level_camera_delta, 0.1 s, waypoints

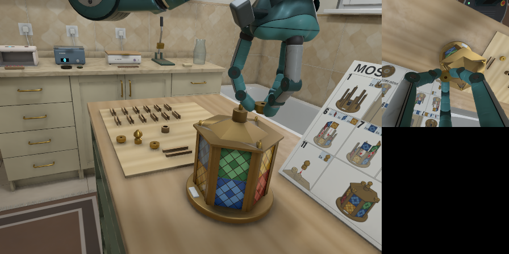R 117 108 364, 0 100 1, -27 -1 96, 18, tips 0 -17 152, 15 9 153, -14 8 152. Base. Camera 324, 3 39 92, 100 -7 0

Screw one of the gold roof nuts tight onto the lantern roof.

R506521496499501499485t500514493i480488487m519491489 B500500500
